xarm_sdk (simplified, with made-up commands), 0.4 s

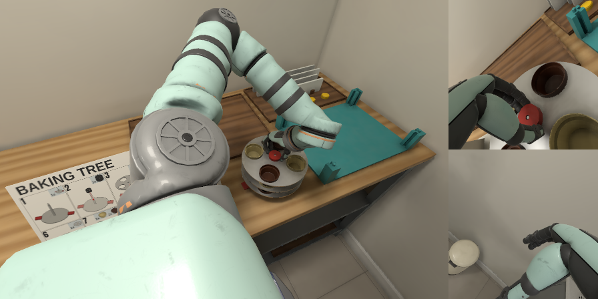R 403 -542 383, 0 0 -100, 100 0 0, 81, tips 13 -10 103, 18 89 104, 3 90 105. L 326 392 120, 1 0 -100, 26 -97 0, 32, tips 15 -17 104, 17 -61 105, 3 -61 105. Base. Head 67 48. Camera 37 71 613, 24 61 -75, 92 -39 -3
right.set_servo_cartesian([402.7, -541.9, 382.9, 179.9, -0.2, 90.0])
right.set_gripper_position(850)
right.move_thumb(12.6, -10.4, 103.3)
right.move_index(17.8, 89.0, 104.3)
right.move_middle(3.4, 89.6, 105.3)
left.set_servo_cartesian([325.9, 392.1, 120.5, 180.0, -0.3, 15.1])
left.set_gripper_position(333)
left.move_thumb(14.6, -16.6, 104.5)
left.move_index(17.5, -60.6, 105.4)
left.move_middle(3.1, -61.0, 105.3)
base.move(0.0, 0.0, 0.0)
head.move(67.3, 48.4)

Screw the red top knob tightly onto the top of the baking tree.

right.set_servo_cartesian([401.7, -541.8, 383.2, 179.9, -0.1, 90.0])
right.move_thumb(12.6, -10.3, 103.3)
left.set_servo_cartesian([324.2, 391.7, 120.7, 180.0, -0.3, 9.9])
left.set_gripper_position(384)
left.move_thumb(14.1, -13.9, 104.7)
left.move_index(17.5, -62.9, 105.1)
left.move_middle(3.1, -64.0, 105.3)
base.move(-0.1, 0.0, 0.0)
